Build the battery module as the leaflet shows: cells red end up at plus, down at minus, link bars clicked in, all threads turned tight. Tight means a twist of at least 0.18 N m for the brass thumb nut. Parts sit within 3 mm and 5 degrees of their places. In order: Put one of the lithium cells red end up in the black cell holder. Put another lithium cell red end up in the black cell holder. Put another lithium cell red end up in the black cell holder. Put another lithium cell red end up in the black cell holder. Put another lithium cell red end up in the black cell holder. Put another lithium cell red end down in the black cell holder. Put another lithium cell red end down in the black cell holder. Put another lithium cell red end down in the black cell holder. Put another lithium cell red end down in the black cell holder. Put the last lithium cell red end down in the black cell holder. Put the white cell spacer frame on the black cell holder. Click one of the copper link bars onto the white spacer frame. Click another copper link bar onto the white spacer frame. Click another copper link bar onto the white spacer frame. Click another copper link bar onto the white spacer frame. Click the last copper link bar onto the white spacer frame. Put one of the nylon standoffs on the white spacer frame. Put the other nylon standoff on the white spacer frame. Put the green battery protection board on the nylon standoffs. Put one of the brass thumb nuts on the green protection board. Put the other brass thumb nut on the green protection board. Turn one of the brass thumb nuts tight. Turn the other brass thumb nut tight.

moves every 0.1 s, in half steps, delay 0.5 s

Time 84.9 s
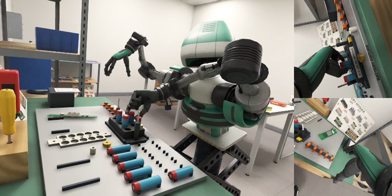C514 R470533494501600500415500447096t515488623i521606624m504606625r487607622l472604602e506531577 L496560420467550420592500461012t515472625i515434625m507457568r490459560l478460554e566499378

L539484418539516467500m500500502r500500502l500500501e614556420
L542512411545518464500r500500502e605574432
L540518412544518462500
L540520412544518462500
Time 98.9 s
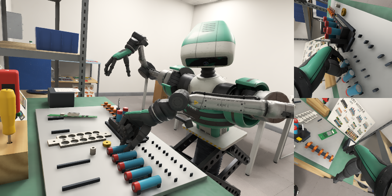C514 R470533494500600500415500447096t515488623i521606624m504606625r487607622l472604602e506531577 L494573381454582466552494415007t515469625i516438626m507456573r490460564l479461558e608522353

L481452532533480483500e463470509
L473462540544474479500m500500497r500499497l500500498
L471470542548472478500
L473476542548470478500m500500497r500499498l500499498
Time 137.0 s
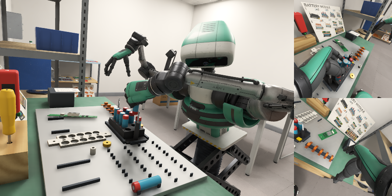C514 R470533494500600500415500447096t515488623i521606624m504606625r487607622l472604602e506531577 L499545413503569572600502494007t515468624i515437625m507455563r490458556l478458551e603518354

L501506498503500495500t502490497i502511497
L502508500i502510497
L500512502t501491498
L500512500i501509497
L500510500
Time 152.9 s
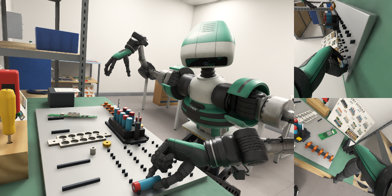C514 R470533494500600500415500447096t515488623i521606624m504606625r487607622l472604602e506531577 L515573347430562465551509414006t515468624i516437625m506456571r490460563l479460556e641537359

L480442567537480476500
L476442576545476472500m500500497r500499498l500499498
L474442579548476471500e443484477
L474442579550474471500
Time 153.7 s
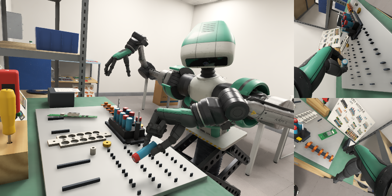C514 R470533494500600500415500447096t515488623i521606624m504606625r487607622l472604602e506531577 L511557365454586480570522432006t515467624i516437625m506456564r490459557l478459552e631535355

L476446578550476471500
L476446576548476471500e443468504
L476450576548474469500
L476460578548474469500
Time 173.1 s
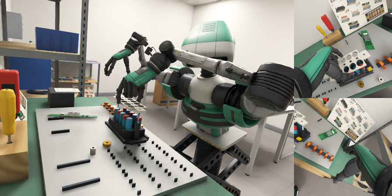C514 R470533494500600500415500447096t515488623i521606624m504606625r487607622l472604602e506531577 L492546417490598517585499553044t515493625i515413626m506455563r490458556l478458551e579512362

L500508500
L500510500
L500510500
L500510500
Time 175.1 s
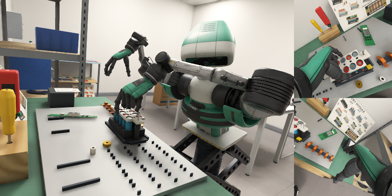C514 R470533494500600500415500447096t515488623i521606624m504606625r487607622l472604602e506531577 L491557417492598517584498553044t515493625i515413626m506455563r490458556l478458551e578515361

Ri499500500m500496500
Ri498500500m500476497r500484501l500495502
Ri496500500m501449480r500456492l502471507
Ri495500500m502445456r502438465l506442491
Rm502465456r503451448l507441464
Rm501487472r503477457l505466455 Lt502485499r500499499
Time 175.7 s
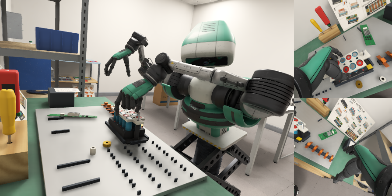C514 R470533494500600500415500447096t515488623i521606624m504606625r487607622l472604602e506531577 L491557417492598517584498553044t515493625i515413625m506455563r490458556l478458551e578515361

Rr501496479l501493467
Rm500499495l500501486
Rr500501496l501500495
R501500498l500499497
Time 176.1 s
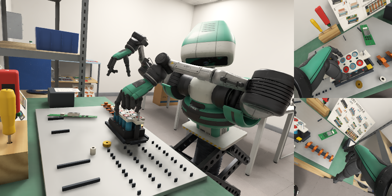C514 R470533494500600500415500447072t515488623i516605624m506546586r489544590l477547595e506531577 L491557417492598517585498553044t515493625i515413625m506455563r490458556l478458551e578515361

R505500495498498499500r500500498
R509502487492496494500r500500499l500500499
R514504480489494490500
R518504473486492487500
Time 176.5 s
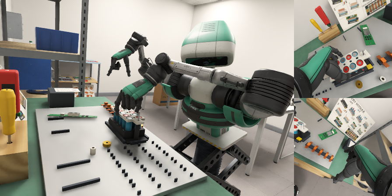C514 R470533494500600500415500447071t515488623i515604624m506544575r490540569l479539561e506531577 L491557417492598517585498553044t516493625i515414625m506455563r490457555l478458551e578515361

R524502465482490484500
R531500459477488481500
R538496455471488476500
R546490451468490471500
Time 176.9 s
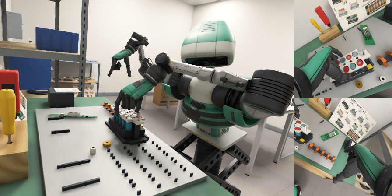C514 R472533491505600495417501444071t515488623i515604624m506544574r490540567l479539559e506531577 L491557417492598517585498553044t516493625i515414625m506455563r490457555l478458551e578515361

R549484449465490466500
R553474448459490461500
R553462448456492455500
R549448450452496450500
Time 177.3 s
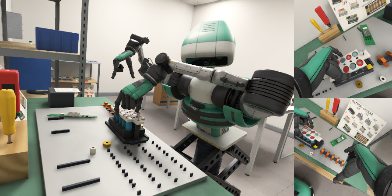C514 R479533481520596480422503437071t515488623i515604624m506544574r490540566l479539559e506531577 L491557417492598517585498553044t516493625i515414625m506455563r490457555l478458551e578515361

R542436454450500442500 Lt500484499
R532424461449502436500
R515412469448506431500
R493406479446512425500
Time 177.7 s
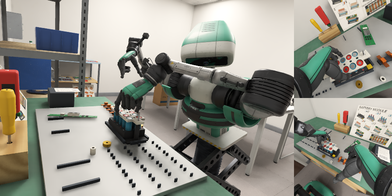C514 R491527469547577457428505431071t515488623i515604624m506544574r490540566l479539559e507532578 L491557417492598517585498553044t516493625i515414625m506455563r490457555l478458551e578515361

R467404490447516419500
R438410501449520412500
R412424512452526407500
R387446524455530402500
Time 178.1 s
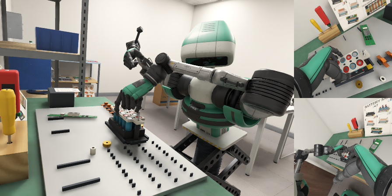C514 R499509460571528435431512429071t515488623i515604624m506544574r490540566l479539559e509533579 L491557417492598517585498553044t516493625i515413625m506455563r490457555l478458551e578515361

R365476536460534397500
R352512543463538394500
R376530550472544414500
R440510550488552460500
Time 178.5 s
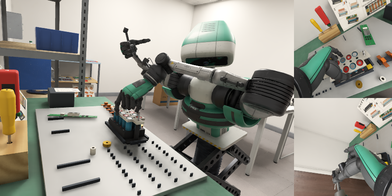C514 R487487459555458428433529432071t515488623i515604624m506544574r490540566l479539559e511534581 L491557417492598517585498553044t516493625i515413625m506455563r490457555l478458551e578515361

R475476549485544473500e508504506
R469450547457522445500e484504492
R457446542432502416500 L500502500
R461456534423494408500
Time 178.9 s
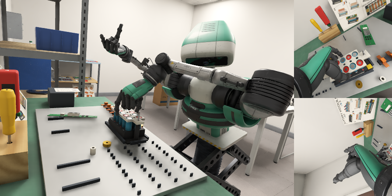C514 R455485468490422438446556437071t515488623i515604624m506544574r490540566l479539559e514535582 L491557417492598517585498553044t516493625i515414625m506455563r490457555l478458551e578515361

R476468527422492410500
R490478519424492412500
R501482514427494413500
R508480515430498419500
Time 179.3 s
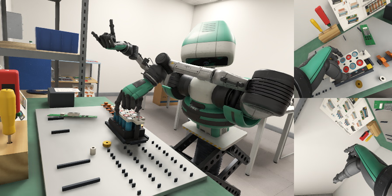C514 R446478480447422466459559431071t515488623i515604624m506544574r490540566l479539559e512535581 L491557417492598517585498553044t516493624i515413625m506455563r490457555l478458551e578515361

R516480513435500421500e477468473
R527482508438502425500e481460474
R540482504443504428500
R550484502447504429500
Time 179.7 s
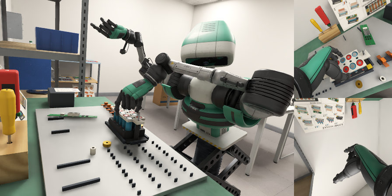C514 R441474486407463496494525403071t515488623i515604624m506544574r490540566l479539559e505530576 L491557417492598517585498553044t516493624i515413625m506455563r490457555l478458551e578515361

R556484500452506434500
R562486499457508436500
R542510494466512436500
R505548486477518432500
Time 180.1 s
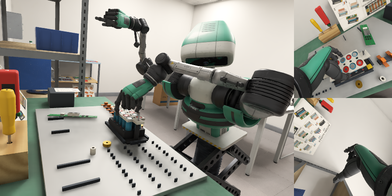C514 R447472488402520501495481402071t515488623i515604624m506544574r490540566l479539559e500523571 L491557417492598517584498553044t516493624i515413625m506455563r490457555l478458551e578515361

R482574484485524432500
R478576485490526436500
R484568487492528442500
R489560490494528450500
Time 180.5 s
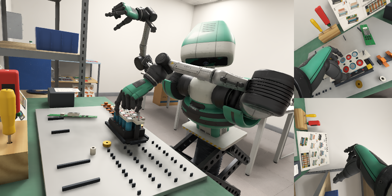C514 R459473487423564493473458413071t515488623i515604624m506544574r490540566l479539559e497516565 L492557417492598517585498553044t516493624i515413625m506455563r490457555l478458551e578515361

R494550491496526458500
R497542495499522463500
R497536497500520469500
R497530497500518475500
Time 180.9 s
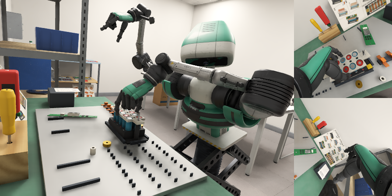C514 R457489484461592497440472425071t515488623i515604624m506544574r490540566l479539559e494515560 L491557417492598517585498553044t516493624i515413625m506455563r490457555l478458551e578515361

R500522498500514482500
R500516498500510485500
R500510498500508492500
hold
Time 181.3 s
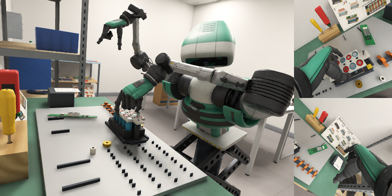C514 R457500483488599499422491438071t515488623i515604624m506544574r490540566l479539559e491515557 L491557417492598517585498553044t516493624i515413625m506455563r490457555l478458551e578515361

R500500500502500500500
hold
hold
hold
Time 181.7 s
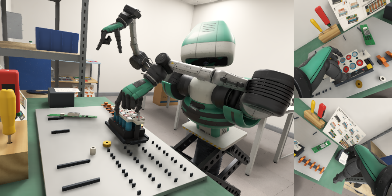C514 R457504483500600500416500445071t515488623i515604624m506544574r490540566l479539559e491515555 L491557417492598517585498553044t516493624i515413625m506455563r490457555l478458551e578515361

R500502502i500499500 Lt500485500i501514500
R500512502t500506501i500494501 Lt500493500i501507500
R500524500t500511502i500489501 Lt500501500i500499500
R500534500t500512501i500491500
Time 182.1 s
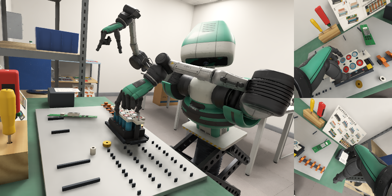C514 R457504483500600500416500445071t515488623i515604624m506544574r490540566l479539559e490515555 L491557417492598517585498553044t516493624i515413625m506455563r490457555l478458551e578515361

R500540500t500513500 Lt500502500i500499500
R500544502t500510500i500493499 Lt500502500i500498500
R500548502t500511500i500491500 Lt500503500i500497500
R502554501t500512500i500490500 Lt500504500i500495500m500501505r500501502l500501501
R502558501t500510500i500489500 Lm500502507r500502506l501502505
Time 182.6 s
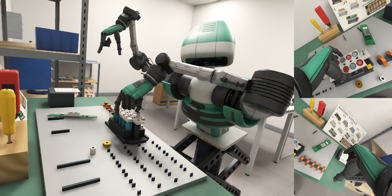C514 R457507483500600500416500445058t515495625i515593627m506544574r490540566l479539559e491517558 L491557417492598517584498553046t516494624i515412625m506455563r490457555l478458551e578515361

R500560502t500510500i500489500 Li500498500m500502508r500502504l500502504
R500560502t500509500i500488500 L502496500m500500506r500501507l501502506
R500560502t500509500i500494500 L506484492498500500500m500500504
R500562502498498500500t500499499i500497499 L514470480496504499500r500500504l501500504
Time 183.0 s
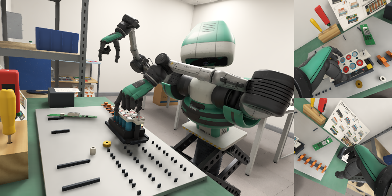C514 R457518483500600500416500445040t515509625i515584626m506544574r490540566l479539559e493522562 L491558417492598517585498553050t516497624i515409625m506455563r490457556l478458551e578516361

R502560501t501514496i502483495m500500498r500500498l500500499 L528468456496508499500m500500502r500500502l500500502
R502558501500500500500t500501500i500498500m500499500r500500499l500500501 L541474434493512498500r500500502e569506472
R502554500t500509498i500492498m500499500l500501500 L553478415491514498500e587514470
R502550500t502524492i503479491m500500498r500501498l500501498 L561478404491518496500e597520474
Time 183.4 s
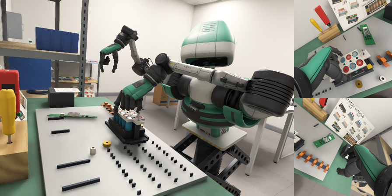C514 R457531483500600500416500445021t515521625i516570626m506544574r490540566l479539559e497528568 L492557417492598517585498553053t516499625i515407625m506457572r490459562l478461557e578515361

R502546501t500500501i499501500m500501500r500500501l501500500 L564476401491518496500e598522481
R500544502t499492503i498511503l500499501 L562474402491518496500e594522489
R500540502m500500502 L563476404491518496500
R500534502i499508502 L561476404491518496500
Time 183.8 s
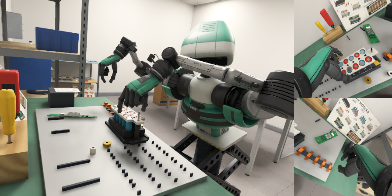C514 R458544484500600500417500445009t516529623i516562624m506543574r490540565l479539559e501531572 L498551406494599513588499547053t516499625i515407625m506457574r490459566l478461559e592516356

R500532502t500498500 L558478409491518496500
R500528500 L552482419491516496500
R502524500 L542496436491512496500
R500520500 L530508453493508498500
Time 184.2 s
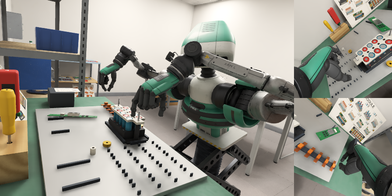C514 R458555484500600500417500445007t515530624i515562624m506544574r490540566l479539560e504533575 L512546384497600507594500535053t516499625i515407625m506457574r490459566l478461559e613522353

R500514502 L516508475
R500508502 L504502493500502498500
R500504500
hold
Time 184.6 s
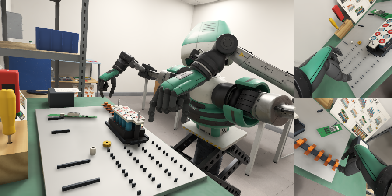C514 R458561484500600500417500445013t515527624i515566625m506544574r490540566l478539560e505534576 L524541365500600501597500523053t516499624i515407625m506457574r490459566l478461559e626526354

L500500500
hold
R500500500
R498508500
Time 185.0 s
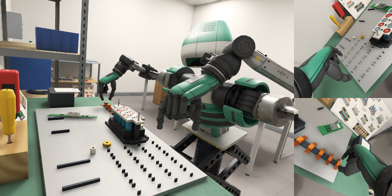C514 R458564484500600500417500445013t515527624i515566625m506544574r490540566l478539560e506534577 L527543360501600499598499520053t516499625i515407625m506457574r490459566l478461559e628528354

R498518500
R500522500
R502520500
R500516500
R500510500
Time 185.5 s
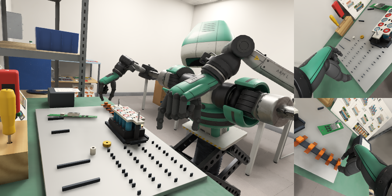C514 R458565484500600500417500445013t515527624i515566625m506544574r490540566l478539560e506534577 L527543360501600499598499520053t516499625i515407625m506457574r490459566l478461559e627528354

R500508502
hold
hold
R500504500
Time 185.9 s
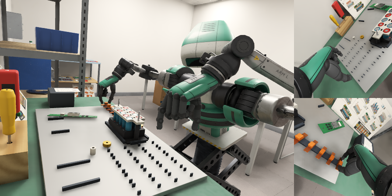C514 R458569484500600500417500445013t515527624i515566625m506544574r490540566l478539560e506535577 L526543360501600499598499520053t516499625i515407625m506457574r490459566l478461559e627527354

R500500500
R502500501500502498500i499501500
R504500501
Ri500501500
Ri500501500
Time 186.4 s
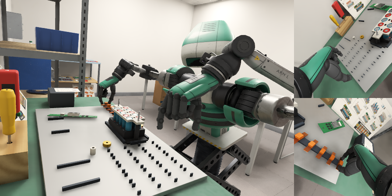C514 R458569484500600499417499445013t515527624i515566625m506544574r490540566l478539560e506535577 L527543360501600499598499520053t516499625i515407625m506457574r490459566l478461559e627528354

hold
hold
Rt500505500i500496500
Ri500495500
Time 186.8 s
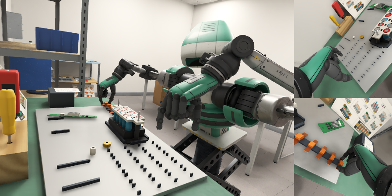C514 R458569484500600499416500445013t515527624i515567625m506544574r490540566l478539560e506535577 L527543360501600499598499520053t516499624i515407625m506457574r490459566l478461559e627528354

hold
Rt500504500i501494500
Rt500502500i501495500
Rt500499500i501495500
R500502500i500494500
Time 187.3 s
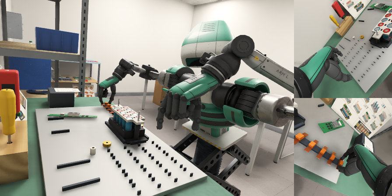C514 R458569484500600499416500445011t515529624i515566626m506544574r490540566l478539560e506535577 L527543360501600499598499520053t516499625i515407625m506457574r490459566l478461559e627527354

Rt500504499i500496499
Rt501510498i501493498m500500498r500500498l501501498
Rt501514496i502490496m500500497r500500497
R502500501l501500497
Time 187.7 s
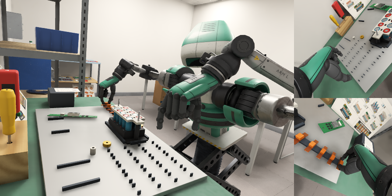C514 R458569484500600499416500445006t515531625i516561626m506544574r490540566l478539560e506535577 L527543360501600499598499520053t516499624i515407625m506457574r490459566l478461559e627527354

R502496500t501513497i502488496m500500497r500500497l501500497
R500490500t501512497m500500497r500500497
R500482500m500500497l500500498
R500470500m500500497r500500497l500500498
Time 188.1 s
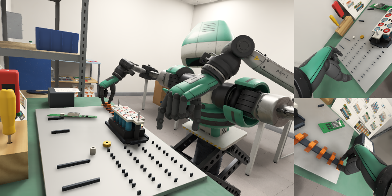C514 R458569484500600499416500445004t515532624i516559626m506544573r490540565l479539559e506535577 L527543360501600499598499520053t516499625i515407625m506457574r490459566l478461559e627528354

R500454500
R508442484502500500500m500500497r500500497l500501498
R522436457
R536442429m500500497r499501498l500501498e440474443
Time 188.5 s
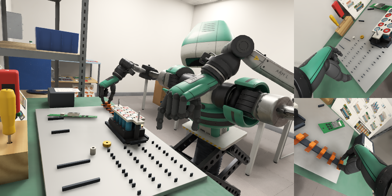C514 R458568484501600499416500445003t515533624i516559626m506544570r491540562l480539556e506535577 L526543360501600499598499520053t516499625i515407625m506457574r490459566l478461559e627528354

R548456405e433462422
R556464393m500501497e433458407
R559468390r500501499l500501499e440456393
R557466391
